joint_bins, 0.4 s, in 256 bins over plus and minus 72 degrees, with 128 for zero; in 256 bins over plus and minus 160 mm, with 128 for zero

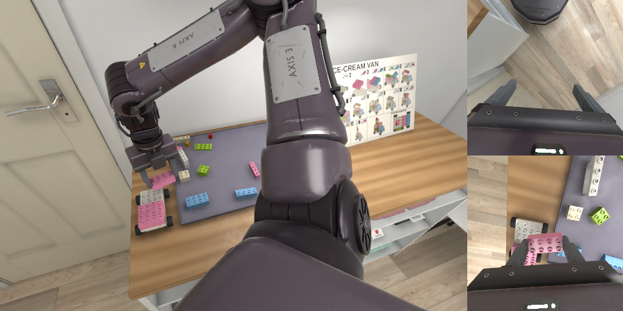R joints -32 134 20 112 -57 26 -12, 448 -334 91, 0 0 -100, -48 -88 0, 62. L joints 121 21 -115 93 -76 28 159, 504 90 140, 0 0 -100, 0 100 0, 110. Torso joints 629. Base. Head -63 43. Camera 93 -75 545, 33 -65 -69, -89 -45 0

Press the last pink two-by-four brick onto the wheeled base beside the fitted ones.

114 130 146 126 124 125 161 122 128 128 128 128 128 128 128 255 128 128 128 128 128 128
